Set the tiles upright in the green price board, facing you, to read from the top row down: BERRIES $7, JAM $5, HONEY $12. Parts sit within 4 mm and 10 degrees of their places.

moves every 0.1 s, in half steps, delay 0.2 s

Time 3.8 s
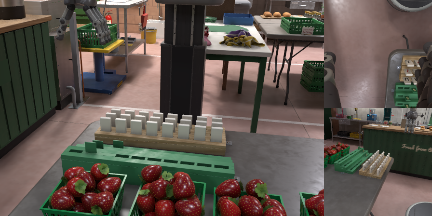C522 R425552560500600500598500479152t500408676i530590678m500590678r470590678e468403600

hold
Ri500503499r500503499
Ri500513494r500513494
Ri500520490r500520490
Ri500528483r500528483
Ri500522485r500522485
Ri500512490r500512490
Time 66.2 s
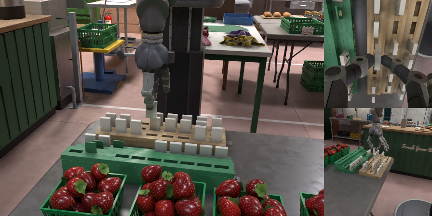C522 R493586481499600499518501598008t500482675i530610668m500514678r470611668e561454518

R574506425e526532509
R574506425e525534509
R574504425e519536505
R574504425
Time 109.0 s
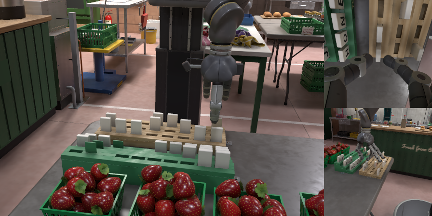C522 R540592478500600499518501598018t500478676i530624658m500520678r470622660e585457537

R525524583502500501500
R518526571
R510524546
R506520524
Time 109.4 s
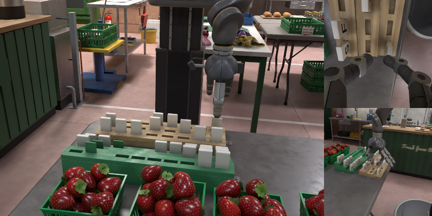C522 R545596494500600499518501598018t500478676i530624658m500520678r470622660e590455544

R502512509
hold
hold
hold
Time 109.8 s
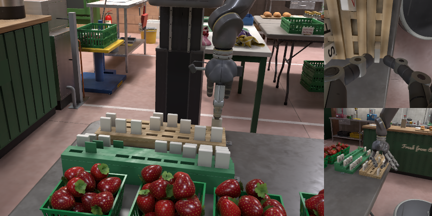C522 R546600499500600499518501598018t500478676i530624658m500520678r470622660e592457546

R501512498
R501524498
R500528500
R500522500
R500516500
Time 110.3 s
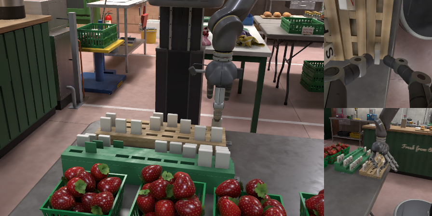C522 R546603499500600500518500598018t500478676i530624658m500520678r470622660e592460544

R500510500
hold
hold
Rt500504500m500495500r500503497
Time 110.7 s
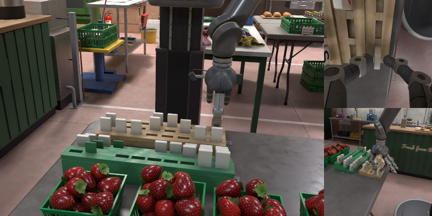C522 R546606499500600500518500598018t500478676i530624658m500520678r470622660e592462544

Rt500505500m500494500
Rt500505500m500494500
Rt500505500m500494500
Rt500501500m500497499
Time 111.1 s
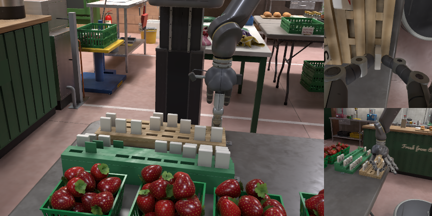C522 R546606499500600500518500598010t500482676i530624658m500516679r470621660e592462544

Rt500503498i500498501m500494497r500501499
Ri500496503r500499501
R500490500t500505499i500496504m500493498r500498502
R499474502i500499501
R500450500i500500499r500498501e502462517
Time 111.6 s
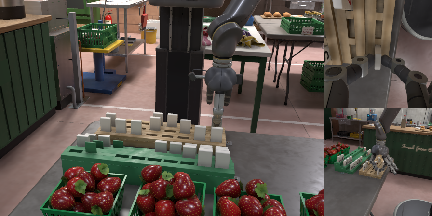C522 R546606499500600500518500598008t500483676i530617663m500514678r470619662e592461544

R497432495e499450520
R490430476t500504498i500499501r500499501
R479442455502500501500i500495504m500493497r500495503
R469454431
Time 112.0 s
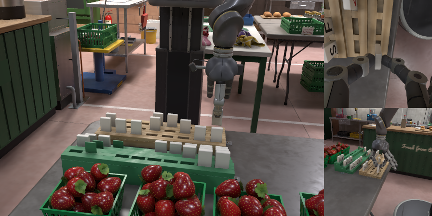C522 R546596498500600499518501598008t500483676i530616664m500515679r470617664e592454547

R463462415i500498501r500498502
R460468410i500500499r500498501
R460470410i500499500
R461470408i500498501r500502498
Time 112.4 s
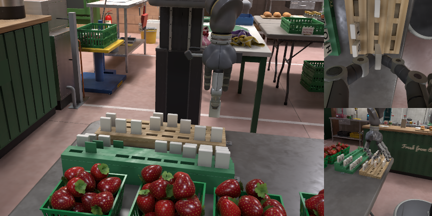C522 R540585485500600500518500598008t500483676i530612667m500514679r470613666e586449541

R463470409
R462470411e460520456
R460470410e458522457
R461468408e450520455
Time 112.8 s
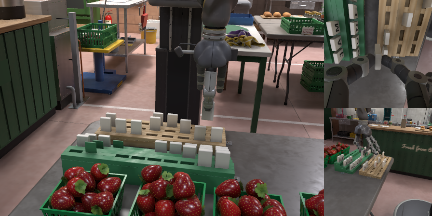C522 R530578462500600501518499598008t500483676i530611667m500514679r470611668e575453528

R461470408e446522456
R461476408e442528455
R462492413e438540454
R469524425
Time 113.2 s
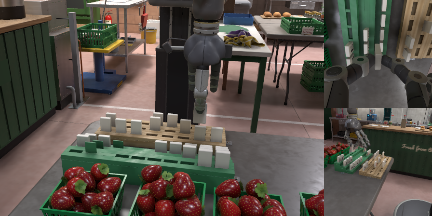C522 R523572445500600501518499598008t500483676i530611667m500514679r470612668e566457520

R477556446
R489576472
R498578491
R502560501
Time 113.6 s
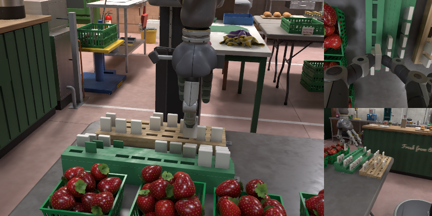C522 R516576429500600501518499598008t500483676i530611667m500514679r470612668e553469511

R500536500
R500516500
hold
hold
